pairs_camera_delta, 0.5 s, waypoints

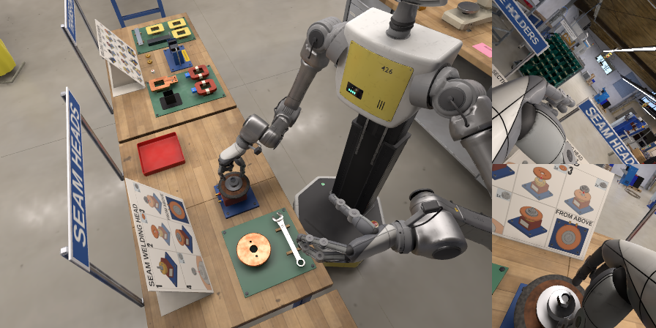R -54 49 1203, 10 76 64, -99 15 -4, 34, tips 13 17 134, 16 86 136, 7 47 81, -11 44 71. L 155 114 638, -77 -46 45, 63 -68 38, 104, tips 9 10 133, 25 -112 135, 7 -113 135, -11 -113 131. Base. Camera 1121, -7 -60 -80

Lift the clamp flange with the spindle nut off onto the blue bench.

R: position x=+2 y=+7 z=-1 rotation rx=-8.0 ry=+2.3 rz=+1.1 grip=+1 thumb thumb_x=+0 thumb_y=+0 thumb_z=+0 index index_x=+0 index_y=+0 index_z=+0 middle middle_x=+0 middle_y=+0 middle_z=+0 ring ring_x=+0 ring_y=+0 ring_z=+0 | L: position x=+0 y=+0 z=+0 rotation rx=-0.1 ry=+0.0 rz=+0.0 | base forward=+0 left=+0 turn_left=+0.0
